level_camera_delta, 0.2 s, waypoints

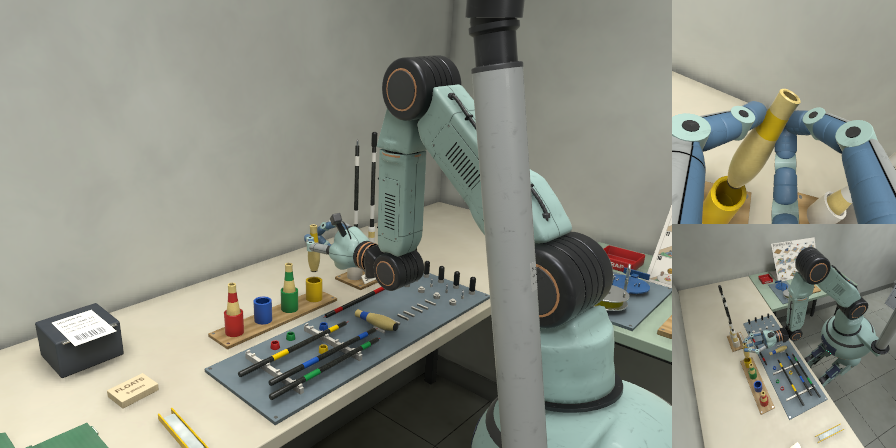R -37 446 1196, -64 3 76, 76 1 64, 11, tips 0 -24 147, 8 5 145, -6 5 145. Base. Camera 603, 0 33 94, 100 -1 0

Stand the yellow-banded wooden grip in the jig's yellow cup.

R499511501501500501489t500517492i497490496m504487494 B500500500
